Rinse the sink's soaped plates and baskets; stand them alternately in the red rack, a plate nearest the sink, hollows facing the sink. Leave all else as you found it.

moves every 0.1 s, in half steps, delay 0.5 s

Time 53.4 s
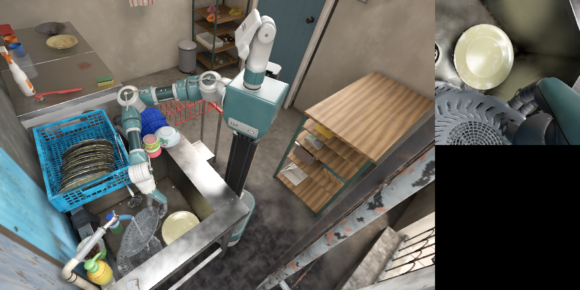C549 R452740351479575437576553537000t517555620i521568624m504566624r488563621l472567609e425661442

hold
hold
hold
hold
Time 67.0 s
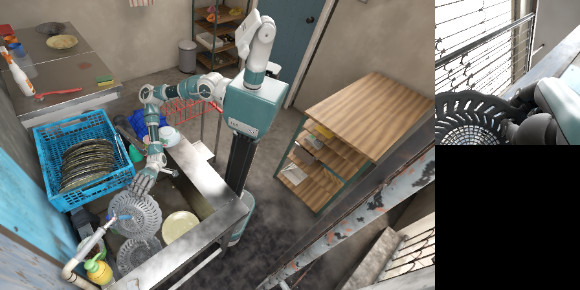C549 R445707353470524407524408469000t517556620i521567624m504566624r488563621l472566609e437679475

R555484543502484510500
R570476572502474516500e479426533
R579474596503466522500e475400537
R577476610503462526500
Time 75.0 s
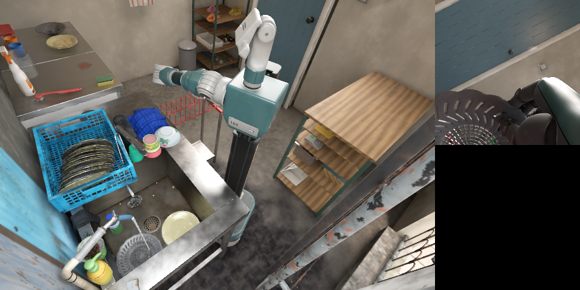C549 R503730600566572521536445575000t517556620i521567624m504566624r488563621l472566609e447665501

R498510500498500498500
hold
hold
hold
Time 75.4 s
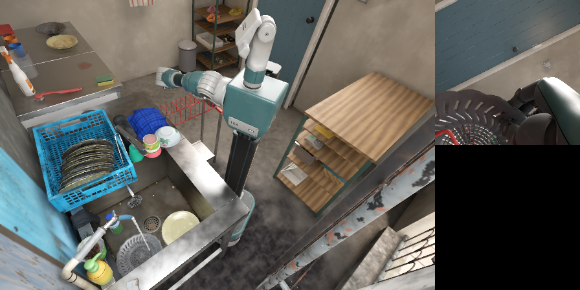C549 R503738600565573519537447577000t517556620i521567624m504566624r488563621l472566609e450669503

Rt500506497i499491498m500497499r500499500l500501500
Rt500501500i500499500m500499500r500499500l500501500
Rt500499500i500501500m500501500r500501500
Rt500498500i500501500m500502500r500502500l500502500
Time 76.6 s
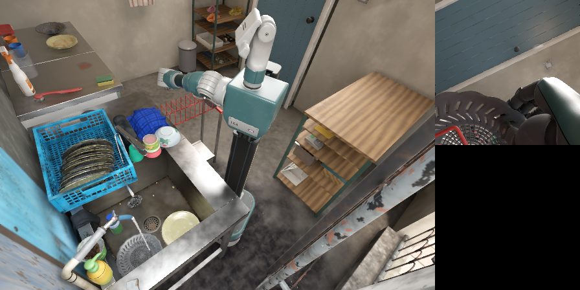C549 R503740601566573519536448577004t517552620i521571625m504570625r488567621l472569609e452671503

Ri500496500m500497500r500499500
Ri500496500m500497500
Ri500496500
R500496496i500496500
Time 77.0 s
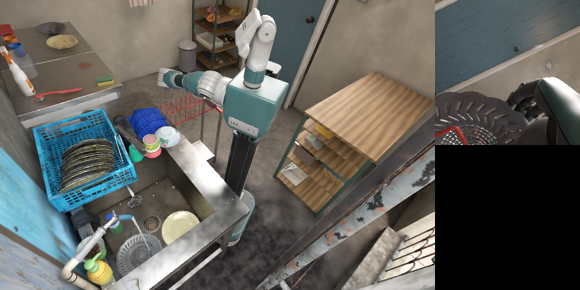C549 R503740601566573519536448577054t515517624i521588625m504584625r488582621l472583609e452671503

R496490496
R490478496
R482462496
R474444495
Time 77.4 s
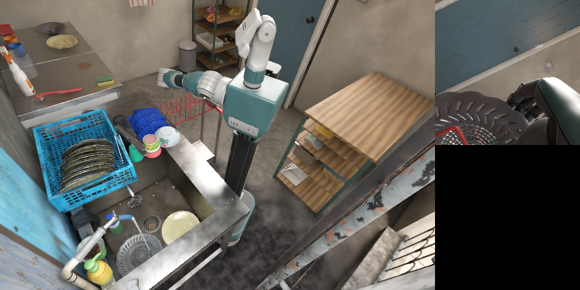C549 R503740601566573519536448577054t515514624i521584625m504581625r488581621l472583609e452671503

R476430489502500498500
R489422476504502498500
R515438460508508500500
R550470441512514502500
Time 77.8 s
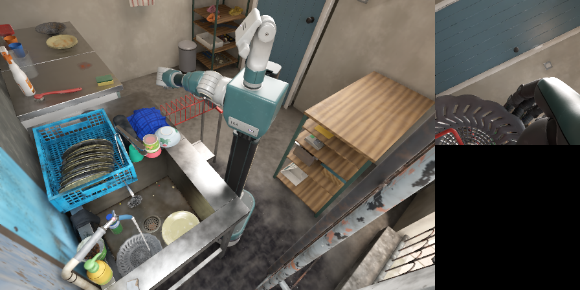C549 R501737601566573519536448577052t515514624i521581625m504581625r488581621l472583609e451669503

R578508426514518504500
R590534418516520504500e498524488
R590546412516520502500
R585550404516520502500
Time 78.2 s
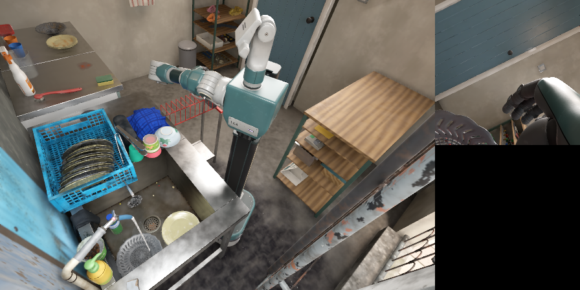C549 R497723598566572519537446576052t515514624i521581625m504581625r488581621l472583609e444660500

R577544398516518502500
R569544392514514502500
R561540386512512500500e500522488
R553538379510510498500e498516488
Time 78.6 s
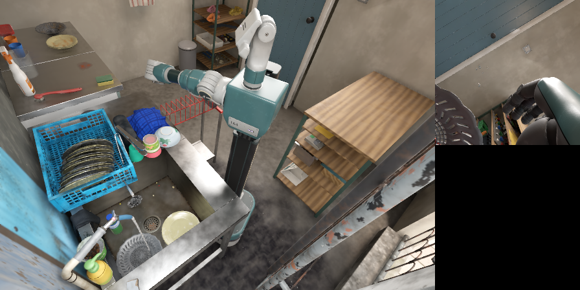C549 R511725585567572519546441566052t515514624i521581625m504581625r488581621l472583609e440657496

R543532375510508498500
R535528369508506498500
R524522365504504498500
R516518362502502498500
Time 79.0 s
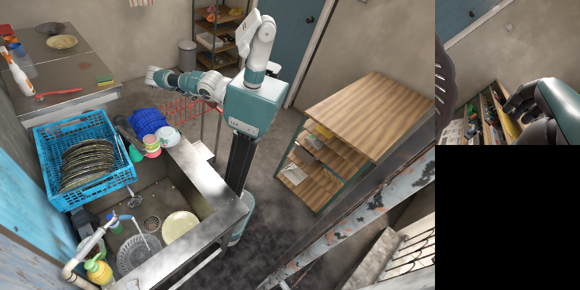C549 R528736562568571518554434552052t515514624i521581625m504581625r488581621l472583609e440664493

R508512360498500498500
R500508358496496498500
R490502358492494498500
R484498358490492500500
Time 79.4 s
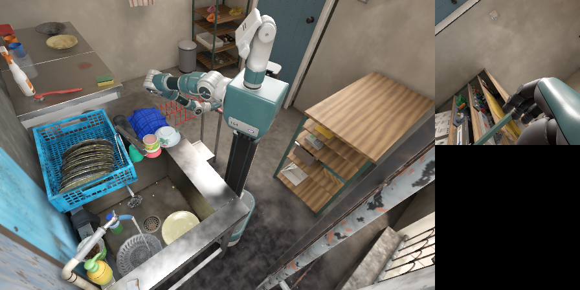C549 R537742536570568519556430545052t515514624i521581625m504581625r488581621l472583609e439668489

R478494361486490500500
R474490361482486502500e479496453
R468486363478484505500
R462482365474484507500
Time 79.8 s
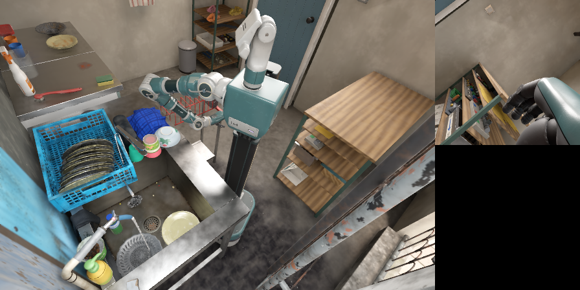C549 R537745507571568519554430548052t515514624i521581625m504581625r488581621l472583609e436670482

R459480369470484509500
R455480371468482511500
R451478373466480513500
R449478375464480515500
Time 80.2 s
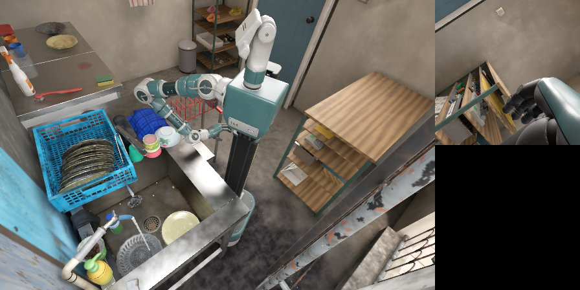C549 R532743478569571517550437560052t515514624i521581625m504581625r488581621l472583609e433671474

R445480377462478519500
R441482380461478521500e487478450
R439484382459478521500e489474450
R435488386457476523500
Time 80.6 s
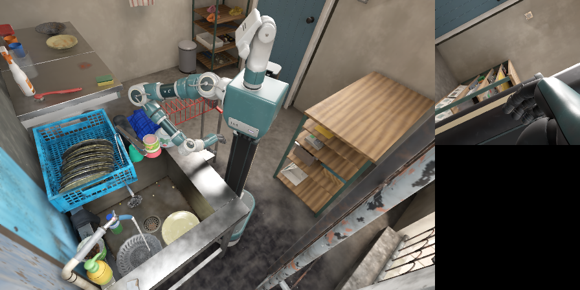C549 R522740450562578510545455577052t515514624i521581625m504581625r488581621l472583609e429669464

R433496388457474525500
R431504390457474527500
R431516394457472529500
R431530400457468529500e501496466
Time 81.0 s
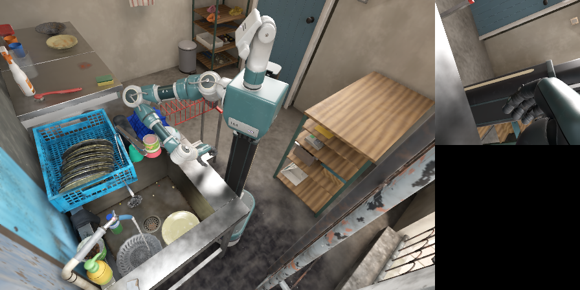C549 R510736427552585498537480591052t515514624i521581625m504581625r488581621l472583609e426666454

R436550410457464527500e503502470
R442570420459462525500e505512476
R450588435461458523500e510524482
R459604451465454521500
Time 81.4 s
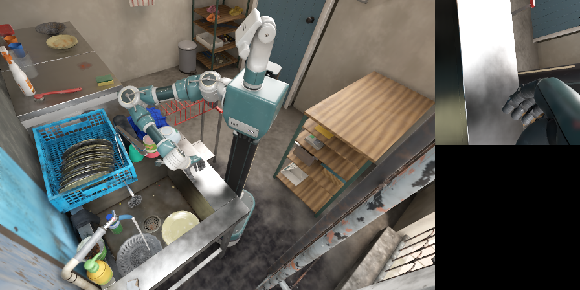C549 R493736400537590477517518597052t515514624i521581625m504581625r488581621l472583609e425662444

R465614467466450519500
R469620479468448517500
R476618487470446515500
R480612495472446513500e518540500
